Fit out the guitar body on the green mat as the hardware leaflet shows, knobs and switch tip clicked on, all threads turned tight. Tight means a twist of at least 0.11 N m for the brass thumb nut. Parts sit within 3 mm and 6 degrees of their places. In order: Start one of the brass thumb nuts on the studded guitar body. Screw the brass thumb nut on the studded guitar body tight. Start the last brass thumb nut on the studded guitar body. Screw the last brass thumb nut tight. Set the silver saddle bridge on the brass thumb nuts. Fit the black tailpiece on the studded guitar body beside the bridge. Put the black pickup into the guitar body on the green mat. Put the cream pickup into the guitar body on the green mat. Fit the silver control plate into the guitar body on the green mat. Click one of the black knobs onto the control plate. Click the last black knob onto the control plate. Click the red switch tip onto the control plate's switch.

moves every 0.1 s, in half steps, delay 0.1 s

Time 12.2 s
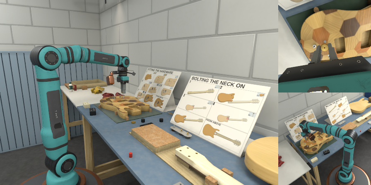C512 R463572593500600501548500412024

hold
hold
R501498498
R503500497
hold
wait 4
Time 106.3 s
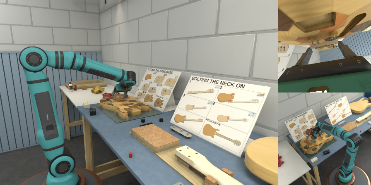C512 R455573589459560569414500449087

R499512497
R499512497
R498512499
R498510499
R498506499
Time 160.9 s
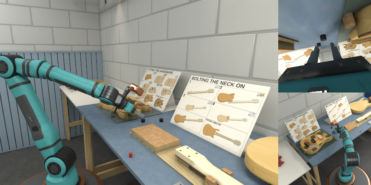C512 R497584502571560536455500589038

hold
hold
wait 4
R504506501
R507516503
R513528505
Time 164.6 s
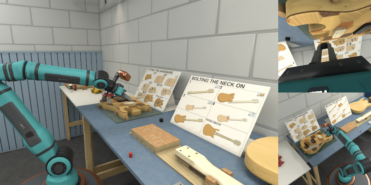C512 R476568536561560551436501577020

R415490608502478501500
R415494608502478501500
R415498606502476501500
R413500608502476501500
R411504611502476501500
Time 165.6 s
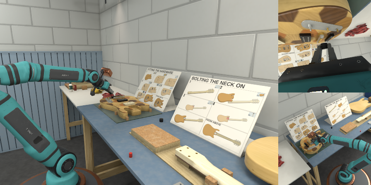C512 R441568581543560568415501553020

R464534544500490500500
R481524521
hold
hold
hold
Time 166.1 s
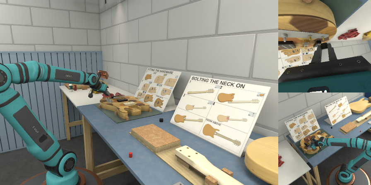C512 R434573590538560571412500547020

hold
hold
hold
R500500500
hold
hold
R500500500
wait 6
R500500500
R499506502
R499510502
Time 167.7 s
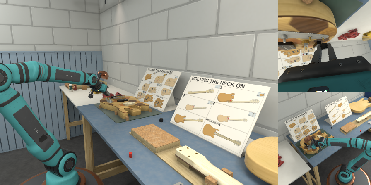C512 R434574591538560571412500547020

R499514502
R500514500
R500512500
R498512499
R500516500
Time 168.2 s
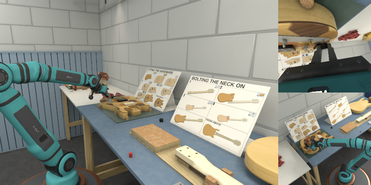C512 R434576591538560571412500547020

R500514500
R501512503
R501512503
R500518504
R502522505
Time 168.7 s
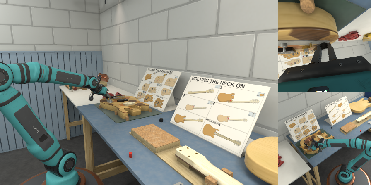C512 R434578591538559571412500547020

R502524507
hold
R501500503500500500500
R499502502497500501500
hold
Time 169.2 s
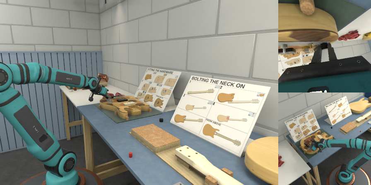C512 R434579591538558572412500547020

hold
hold
hold
R500498500500500500500
hold
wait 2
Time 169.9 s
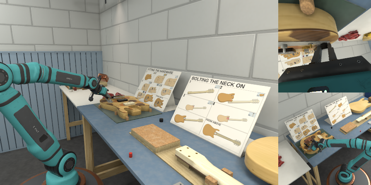C512 R434579591538559571412500547020

hold
R500500500500500500511
hold
hold
R498498499
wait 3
R500484500497500501500
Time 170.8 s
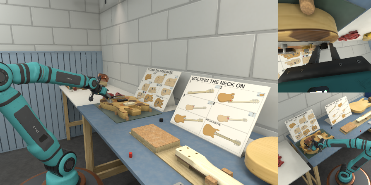C512 R434579591538559571412500547031

R503468499
R510450491497502501500
R524444477499506502500
R549454452500512500500
R575472428500516500500
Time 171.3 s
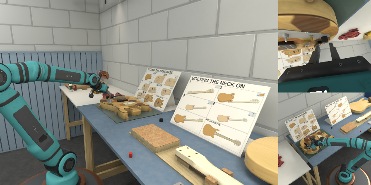C512 R436572590538560570412500548031

R596486409500522500500
R606494400500524500500
R612500396500526500500
R612502394499526497500
R612504394499526497500
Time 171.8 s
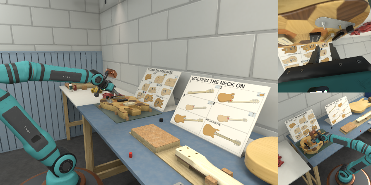C512 R454569572547560565420499559031

R612504394498526499500
R612506394498528499500
R613506392498528499506
R613508392498528499500
R613510392498526499500
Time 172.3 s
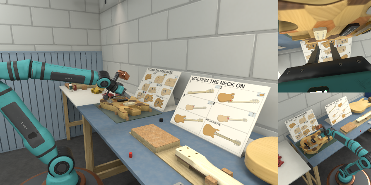C512 R477570551558560555432499573037

R612512394498526499500
R611514393498526499500
R609516392498528499500
R609518392500528500500
R609522392500526500500
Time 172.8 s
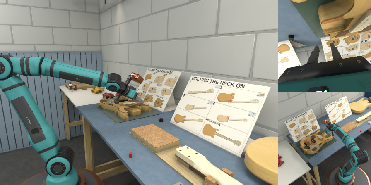C512 R499572529567560544446500584037

R608528394498526499500
R598542403498524499500
R581552418498520499500
R555552442499514497500
R530546467
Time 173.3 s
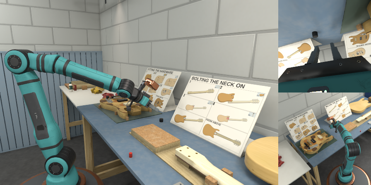C512 R520579508573561532460499592037

R510528485
R502514494
hold
hold
hold
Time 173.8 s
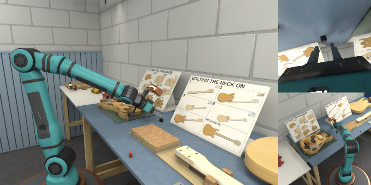C512 R524585504575560529464500593037

hold
hold
hold
R496496500
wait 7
R504506501
R507516503
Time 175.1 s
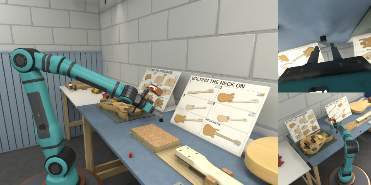C512 R524585504575560529464500593037

R513528505
R515534506
R513530505
R511522504
R506512502
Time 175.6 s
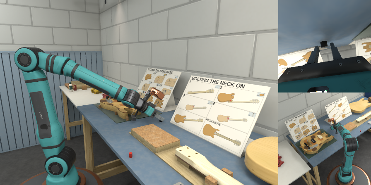C512 R527591505574560529464500593037

hold
hold
hold
R498498499500502500463
hold
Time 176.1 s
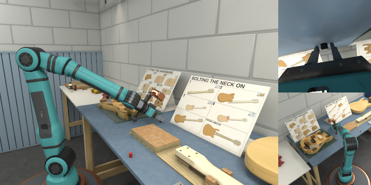C512 R528592506575560529464500593034

hold
hold
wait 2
R498478499
R498456499500498500500
R497432501
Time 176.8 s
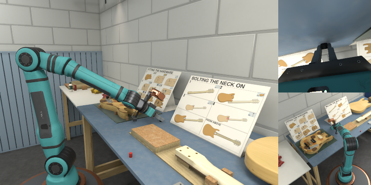C512 R528591506575560528464500593021

R492422503500496500500
R472424521500492500500
R446430543500486500500
R421442566500482500500
R402450580500480500500
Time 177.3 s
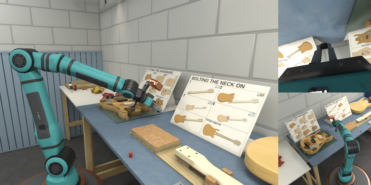C512 R523577510573560532459500591021

R390458588502478501500
R387464591502478501500
R386470593502478501500
R386474593502478501500
R384478592502478501500
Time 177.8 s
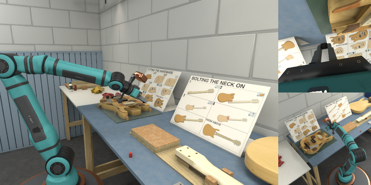C512 R501569528568560542446500584021

R384482594500476500500
R384486594500476500500
R384488594502476501500
R384494594502476501500
R384498594502476501500
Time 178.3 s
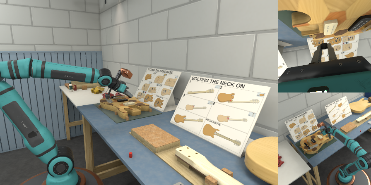C512 R478566548560560552434501575021

R384502592502476501500
R386504593502476501500
R387510591502476501500
R389514592502476501500
R394522585501476503500
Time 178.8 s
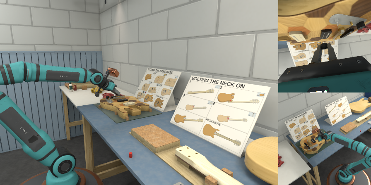C512 R454567567551560562423501564021

R402528580501478503500
R425532561501484503500
R452534541500490500500
R475526520
hold
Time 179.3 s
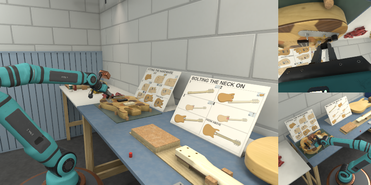C512 R439573580544560567416500554021

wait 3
R500500500
hold
R502502501
hold
hold
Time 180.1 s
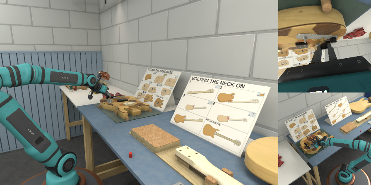C512 R438574581543560567416500554021

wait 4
R500502500
R500506500
R500510500
R500512500
R500514500
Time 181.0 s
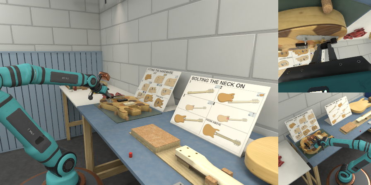C512 R438575581543560567416500554021

R500514500
R498514499
R500518500499500502500
R501518503
R501514503
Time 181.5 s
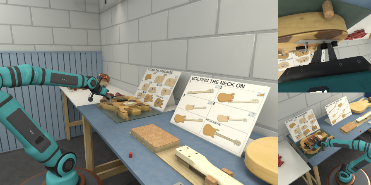C512 R438578581543560567416500554021

R503514503
R502520505
R503522508
hold
R503524508
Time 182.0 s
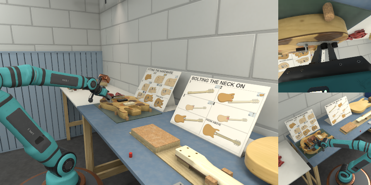C512 R438579581543559568416500554021

R501500503497500501500
hold
hold
hold
hold
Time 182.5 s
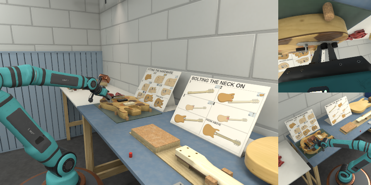C512 R438579581543559568416500554021

hold
R500500500
hold
hold
hold
R500500500500500500510
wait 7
R497496501
R497496501497500501500
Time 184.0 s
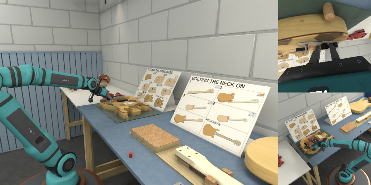C512 R438579581543559568416500554031

hold
hold
hold
R500484500
R501468496
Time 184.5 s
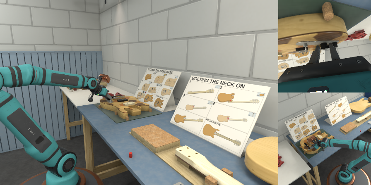C512 R438579581543560567416500554031

R505452487500504500500
R509446471500508500500
R519456441500520500500
R532470407501530498500
R540486380501540498500
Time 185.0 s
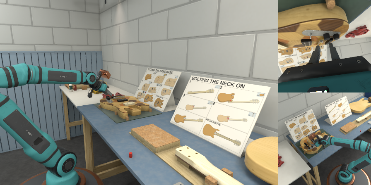C512 R440570575547561564419500559031

R544496365500544500500
R546500359500548500500
R548502356500548500500
R548502356498550499500
R548502356498548499500
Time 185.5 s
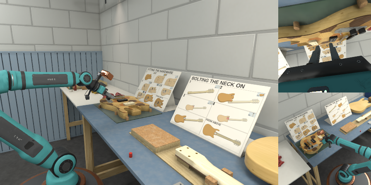C512 R449569547564560548441499581031

R546502359498548499500
R544504365498546499500
R540506370498544499500
R541506374498542499500
R538508375498540499500
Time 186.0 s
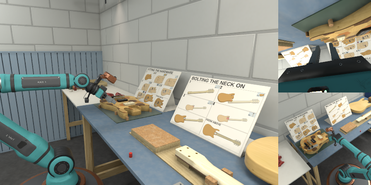C512 R457570520576560525469499595031

R538508375498540499500
R538508375498542499500
R540508372497542501500
R539510367497544501500
R541512362497546501500
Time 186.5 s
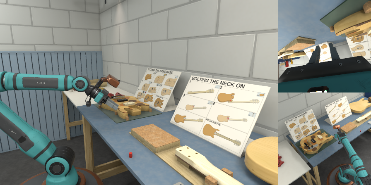C512 R465571494580560503497499600031

R541514357498548499500
R540516353498548499500
R539516350498548499500
R539518350497548501500
R539518350497548501500
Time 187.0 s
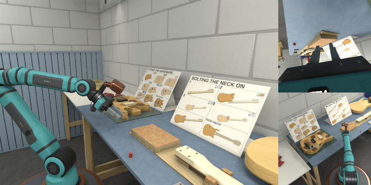C512 R472574466576560477530499596031

R539520352497548501500
R537520351498548499500
R536522353498550499500
R536524353498548499500
R532526364500546500500
